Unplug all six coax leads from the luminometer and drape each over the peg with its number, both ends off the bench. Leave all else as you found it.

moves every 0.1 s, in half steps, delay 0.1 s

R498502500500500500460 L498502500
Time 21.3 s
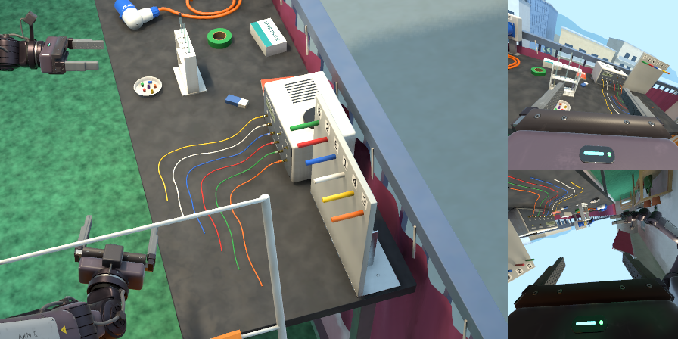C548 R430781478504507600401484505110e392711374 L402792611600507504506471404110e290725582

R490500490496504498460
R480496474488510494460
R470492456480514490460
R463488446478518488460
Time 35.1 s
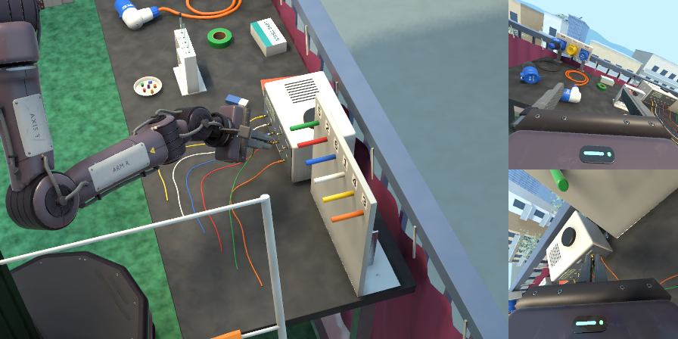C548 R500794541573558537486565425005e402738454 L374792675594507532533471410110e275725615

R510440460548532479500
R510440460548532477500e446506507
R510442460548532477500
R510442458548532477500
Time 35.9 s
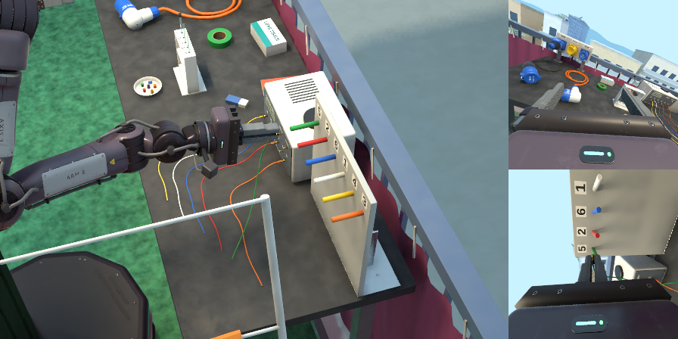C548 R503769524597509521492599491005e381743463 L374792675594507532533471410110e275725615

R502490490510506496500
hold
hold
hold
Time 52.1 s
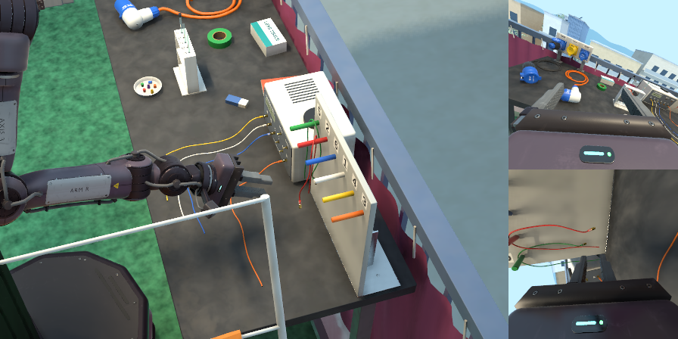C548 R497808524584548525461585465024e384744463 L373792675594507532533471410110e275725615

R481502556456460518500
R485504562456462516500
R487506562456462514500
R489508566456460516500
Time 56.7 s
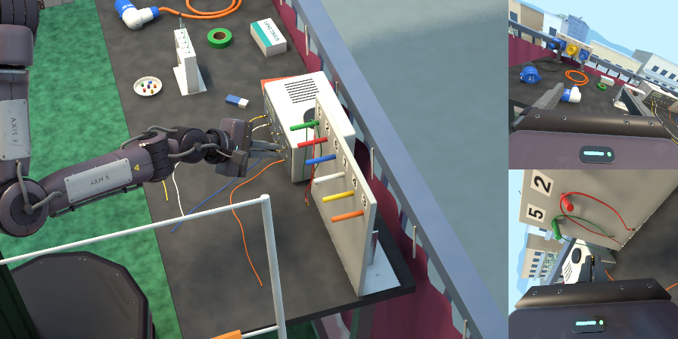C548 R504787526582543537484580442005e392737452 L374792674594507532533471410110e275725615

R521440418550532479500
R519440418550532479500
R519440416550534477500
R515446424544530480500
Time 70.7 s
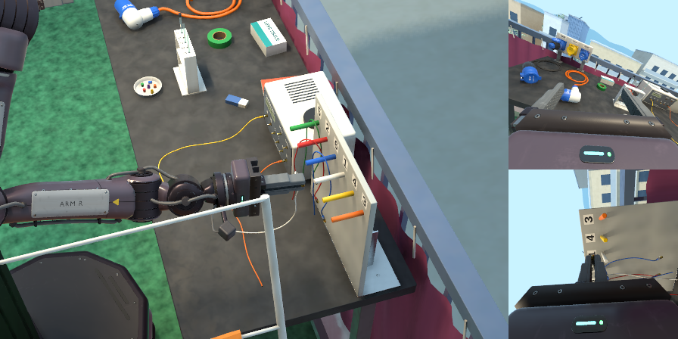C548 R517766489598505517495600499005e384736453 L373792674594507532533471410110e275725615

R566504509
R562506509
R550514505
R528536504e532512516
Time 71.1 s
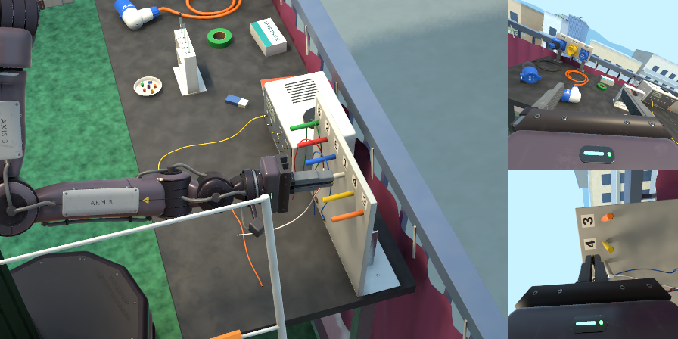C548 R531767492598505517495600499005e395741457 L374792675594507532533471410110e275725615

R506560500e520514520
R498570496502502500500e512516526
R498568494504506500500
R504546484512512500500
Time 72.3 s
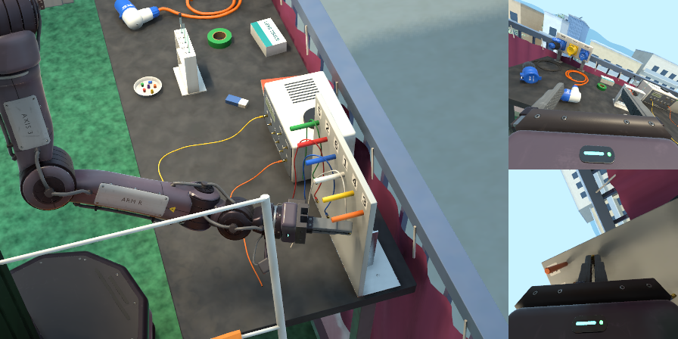C548 R538791477599503486503592540005e404752483 L374792675594507532533471410110e275725615

R492564514526510498500
R484570540520506498500
R481568554514502498500
R483558550510500500500
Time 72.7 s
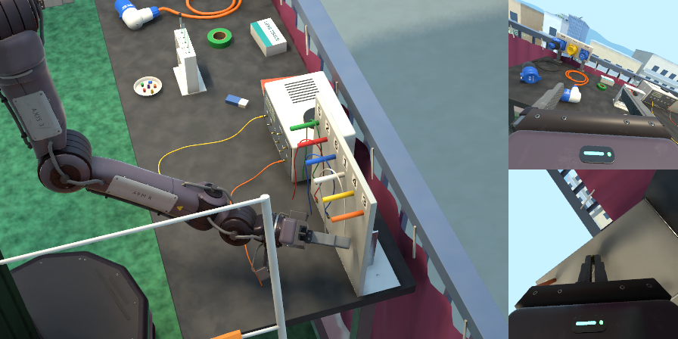C548 R536805482598504480508583555005e409753496 L374792675594507532533471410110e275725615

R488542534508498500500
R494522516
hold
hold
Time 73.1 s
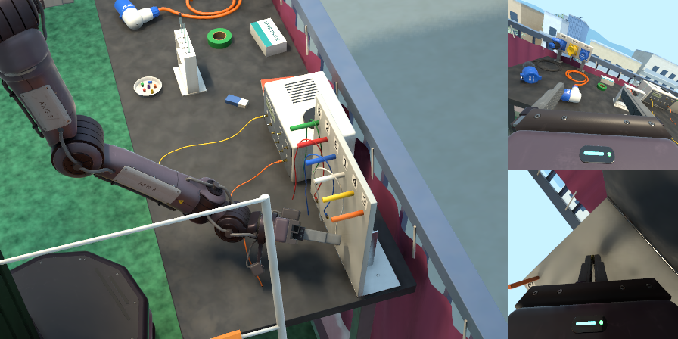C548 R534812489598505481508580559005e411753499 L374792675594507532533471410110e275725615

hold
R500504498
hold
R500502498
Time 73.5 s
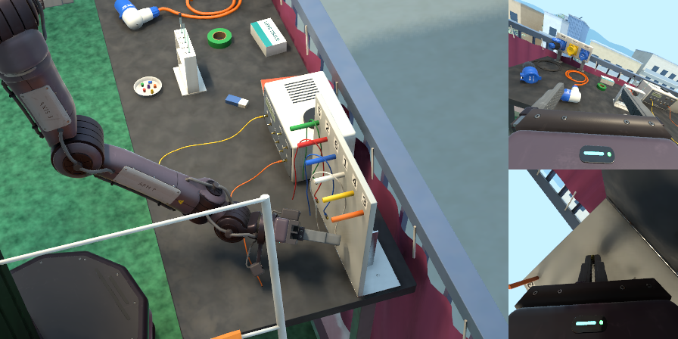C548 R534812489598505481508581559005e412753500 L374792675594507532533471410110e275725615

R500500498502500500519
R498502498
hold
hold
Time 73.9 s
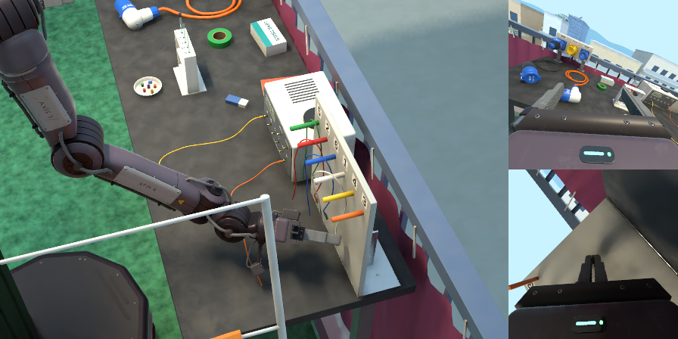C548 R534812489598505481508580559005e411753499 L374792675594507532533471410110e275725615

hold
hold
hold
hold
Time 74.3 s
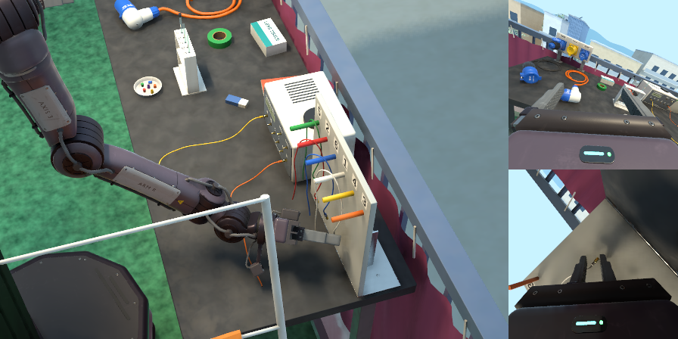C548 R534812489598505481508580559024e411753499 L374792675594507532533471410110e275725615

R492502494496498502500
R472502488490496508500e462506468
R450504481482492514500e431506445
R430502479472486518500
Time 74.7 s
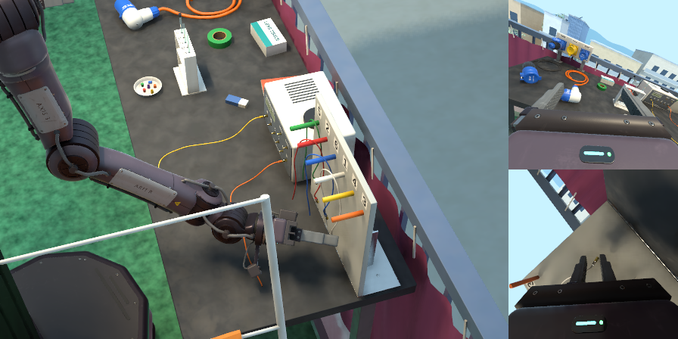C548 R530812487598508483502584555024e403754493 L374792675594507532533471410110e275725615

R424498489462480522500
R436494507458474524500
R450490523456470524500
R460490532454470522500
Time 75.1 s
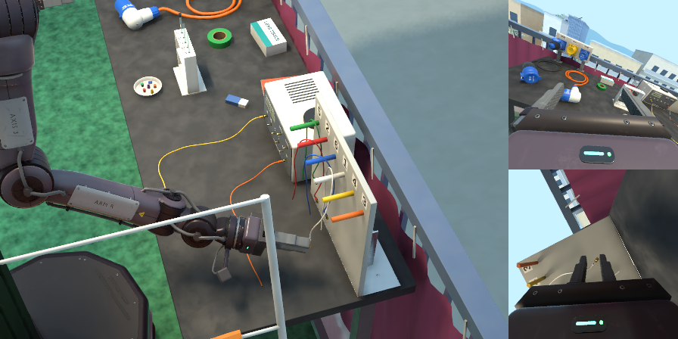C548 R515811487597523494480594527024e387750475 L373792674594507532533471410110e275725615

R464490536452470523500
R466490538454470522500e491464434
R464492544456468522493
R467494554456466522500
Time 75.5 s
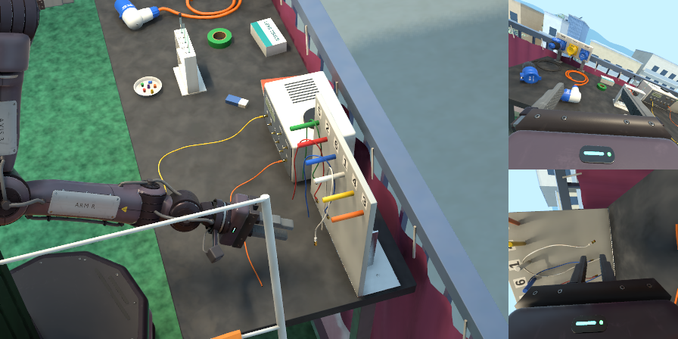C548 R507808495592540505461591486024e384743462 L374792675594507532533471410110e275725615

R469498568456466520500
R473500580456464520500
R475502590458462520500e542496486
R477506600462462518500e550504499
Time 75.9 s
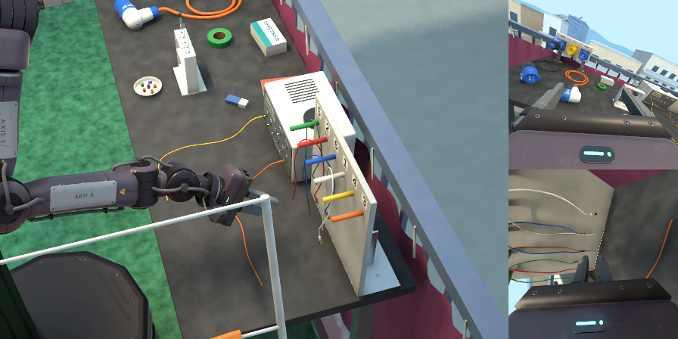C548 R500807512581557513457572446017e390740457 L374792674594507532533471410110e275725615

R479508604464462518500e554512515
R481508604466462518500e556516527
R479508604466462518500e558520537
R477508602464462518500e561522549
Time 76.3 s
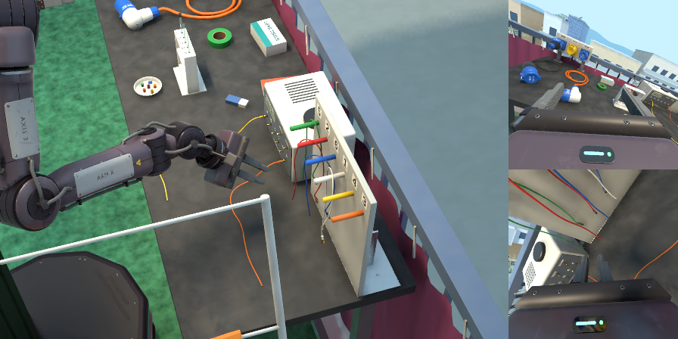C548 R495809535567572516469548418017e403744463 L374792675594507532533471410110e275725615

R477506602464464518500e559522561
R479506602466464518500e557520573
R479506602466462518500
R479508600466462518500
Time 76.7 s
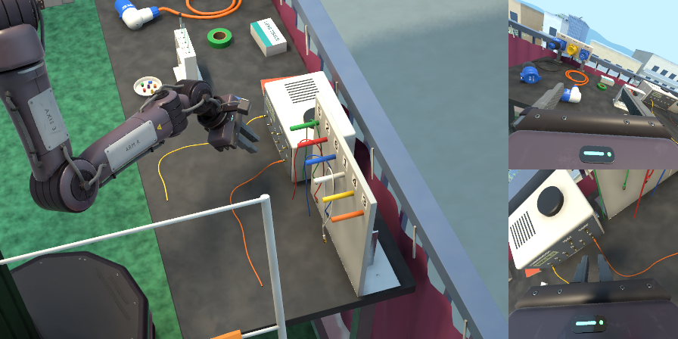C548 R491810558553584512491519402017e416748479 L374792675594507532533471410110e275725615

R479508600466462518500
R481508600464464518500
R493518588470468516500
R517536564480476512500
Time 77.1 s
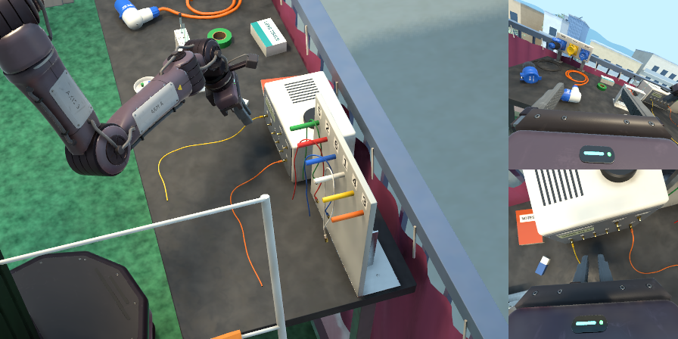C548 R487812581539592501518493402017e425749504 L374793675594507532533471410110e275725615

R530548538488486508500
R534546516
R530538502
R522530498502500500500
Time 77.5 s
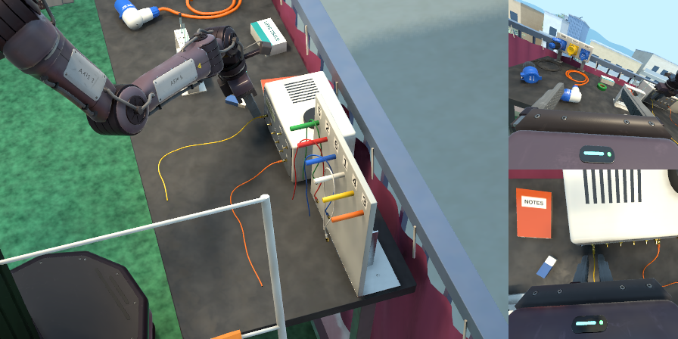C548 R493822589534594496528486405017e430744517 L374793675594507532533471410110e274725614

R514520498
R506510498
hold
hold
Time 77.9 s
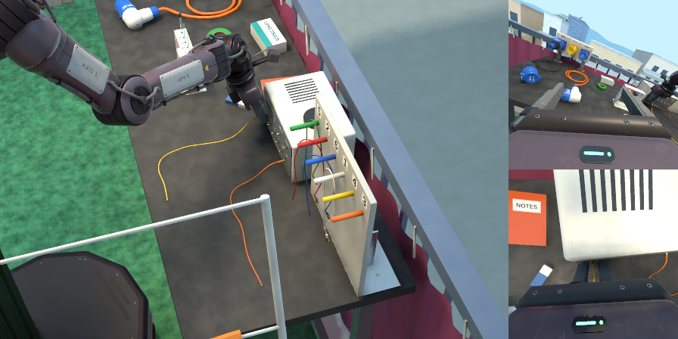C548 R496825589534594496528486405017e431743519 L373793675594507532533471410110e275725614

hold
hold
hold
R500502496
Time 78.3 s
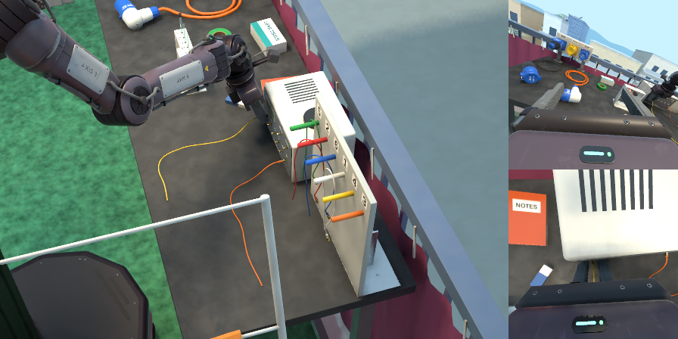C548 R496825589534594496528486405017e431744519 L374792675594507532533471410110e275725614

hold
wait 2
R500500498500500500483
hold
hold
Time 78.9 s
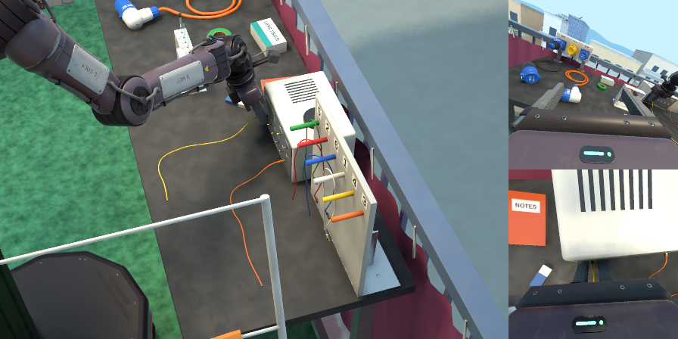C548 R496825588534594496528486405017e431744519 L374792675594507532533471410110e275725615

hold
R500502496
hold
R496502494
R484502492
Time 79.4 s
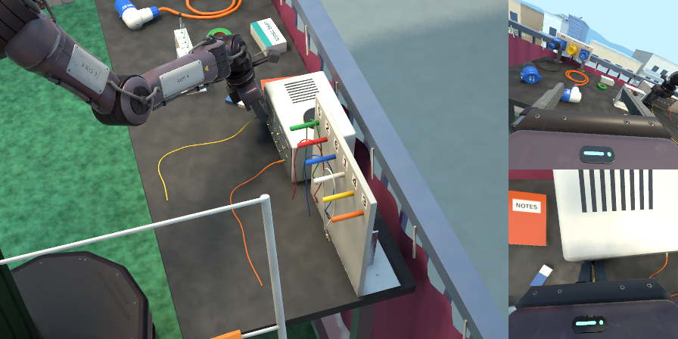C548 R496825589534594497528486405005e431744518 L373793675594507532533471410110e274725614

R468500486
R454498476502502500500
R464490462512508496500
R487476440524514490500
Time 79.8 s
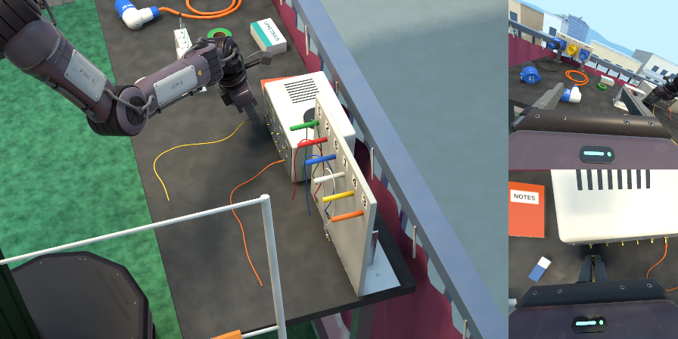C548 R489824585535594498526488404005e426748508 L373792675594507532533471410110e274725614

R511464422534520486500e467514384
R523458412538524484500
R527454410540526484500
R529452410542526484500
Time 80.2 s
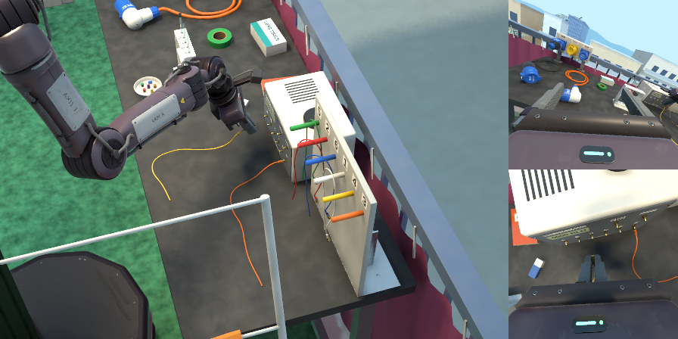C548 R491816568545588515510511401005e416750483 L374792674594507532533471410110e275725615

R529452410542526482500
R529450408540526482500e441478417
R529450406540526482500e443474427
R531450406542526482500e439472439
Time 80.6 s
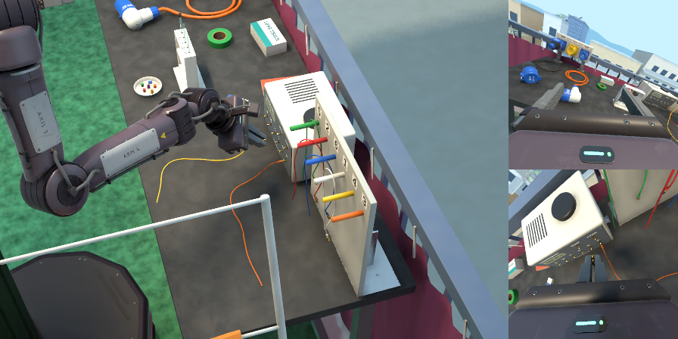C548 R497804548560574530495541409005e403745465 L373792675594507532533471410110e275725615

R531450406542526482500
R529450404542526482500
R527452404542526482500
R527450404540526482500
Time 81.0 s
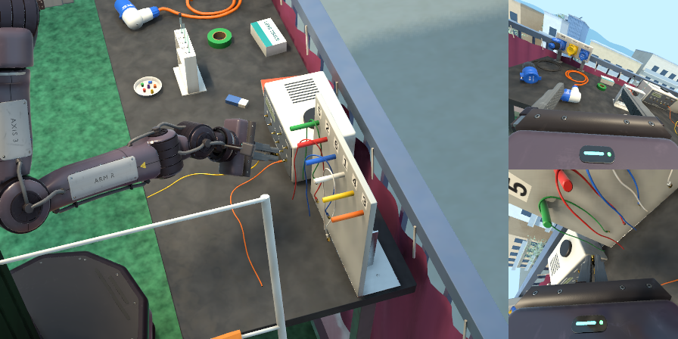C548 R504793527576554537486568428005e389740457 L374792675594507532533471410110e275725615

R527450402540526482500e454486488
R527450400542526484500e460488494
R525452400542526484500e462496506
R525452402540526482500e468502514
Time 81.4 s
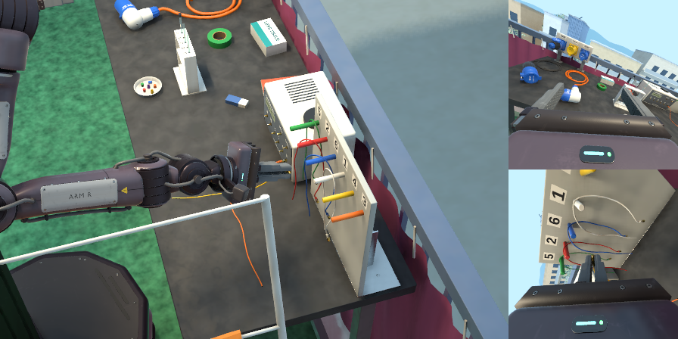C548 R510781506588532534484589457005e380738456 L374792675594507532533471410110e275725615

R525452402540526482500e476508518
R523450402540526484500e482510520
R519456412534522486500
R515468432526518488500
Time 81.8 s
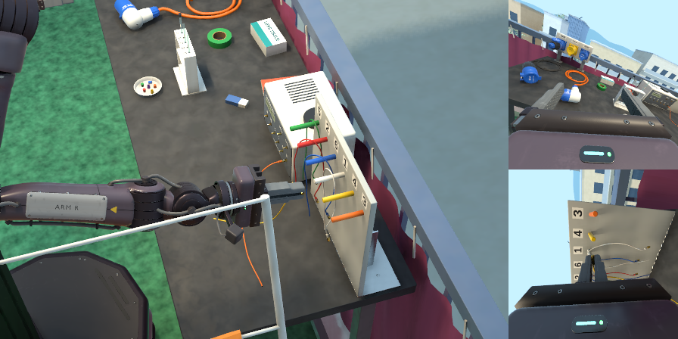C548 R515770484597512523491599488005e376740460 L374792674594507532533471410110e275725615

R510482458516512492500
R504494482
R500500496502502500500
hold
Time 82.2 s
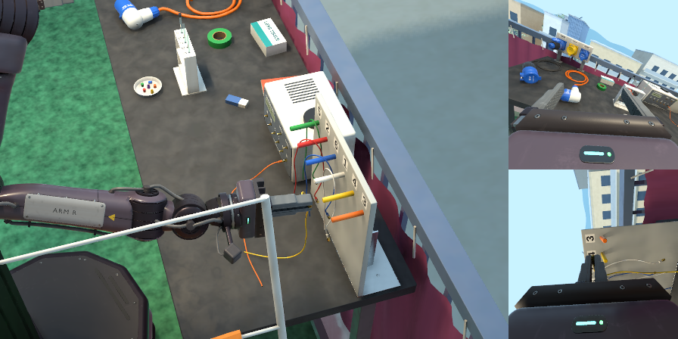C548 R517767477598505517495600498005e376741462 L374792674594507532533471410110e275725615

hold
hold
hold
hold
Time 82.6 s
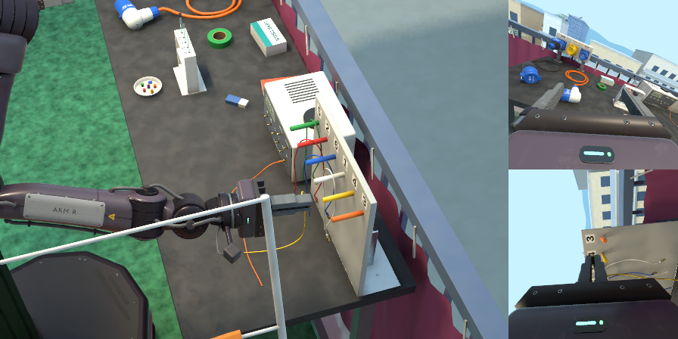C548 R517766477598505516495600499005e376741462 L374792674594507532533471410110e275725615

R500502500
hold
hold
hold
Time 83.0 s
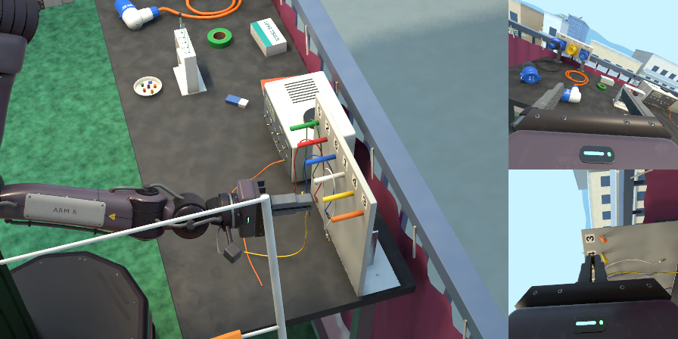C548 R517766477598505517495600499005e376741462 L374792674594507532533471410110e275725615

hold
R518502502
R540502506
R558502509
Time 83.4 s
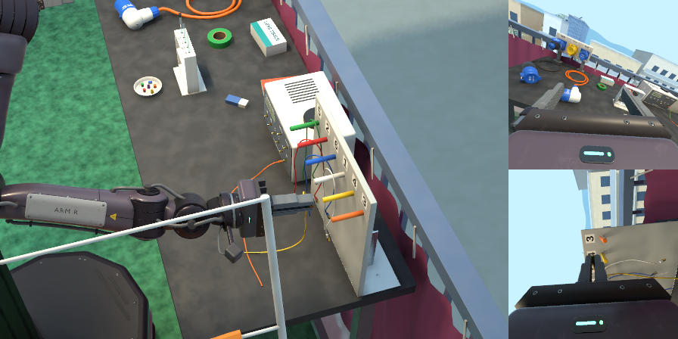C548 R520766478598505517495600499005e380743463 L373792674594507532533471410110e275725615

R566504509
R562506507
R550514505
R526538504
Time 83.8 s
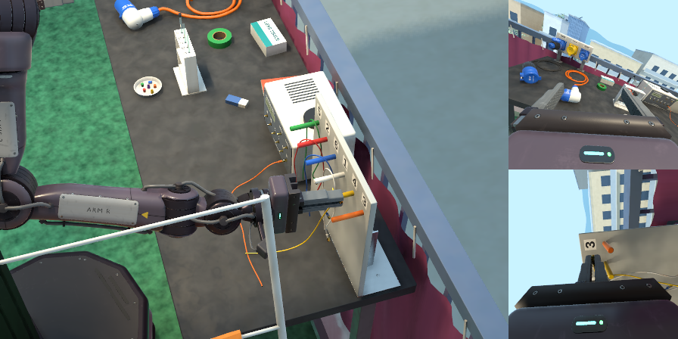C548 R534767480598505517495600499005e393746465 L374792675594507532533471410110e275725615

R506562502e522506510
R498570498502500500500
R500566494504504500500
R504546484514512500500
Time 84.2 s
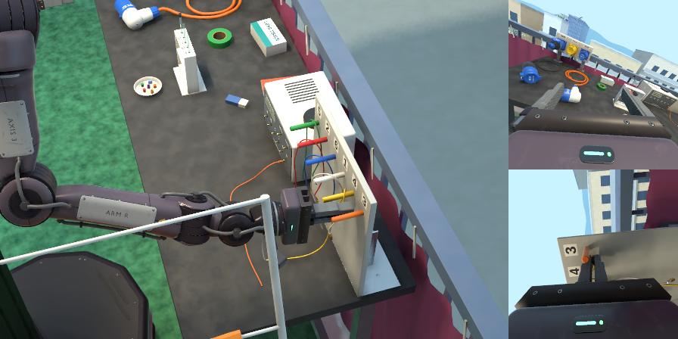C548 R537780480599505516495600500005e398748469 L374792674594507532533471410110e275725615

R508526474522520500500
R508516466526524500500
R508516462528526500500
R510518460530524498500
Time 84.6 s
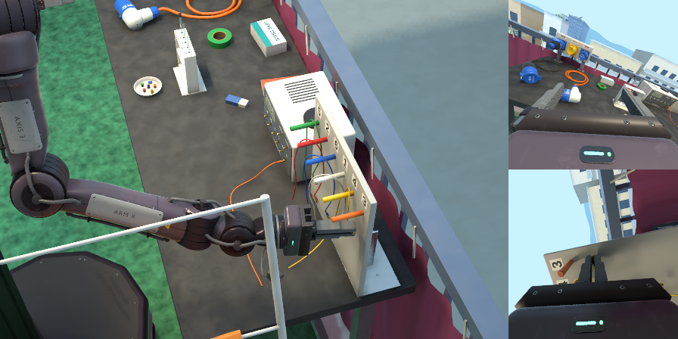C548 R539786474600503502497598517005e400751478 L374792675594507532533471410110e275725615

R512522458530522498500
R512528458530520498500
R510536464530520498500
R502550486530516498500
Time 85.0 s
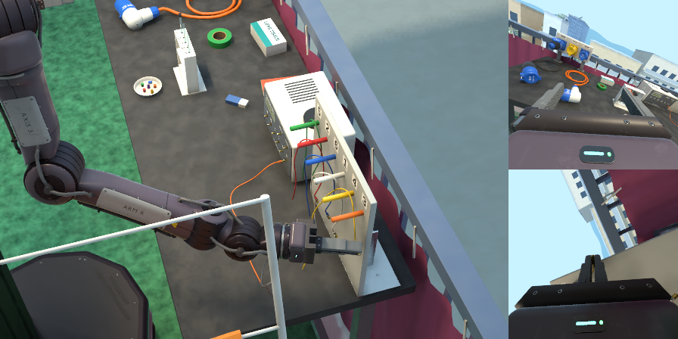C548 R541791465599503486503592540005e407753486 L374792675594507532533471410110e275725615

R492564514526512498500
R484570540520506498500
R481568554516500500500
R483558548510500500500
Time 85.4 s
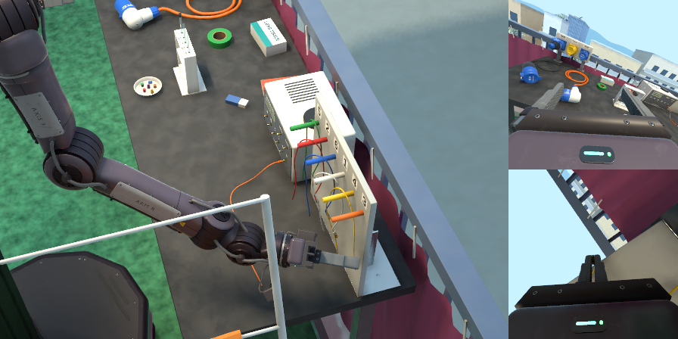C548 R540805470598504480508583555005e412753495 L374792675594507532533471410110e275725615

R488542534506500500500
R494524518504498500500
hold
hold
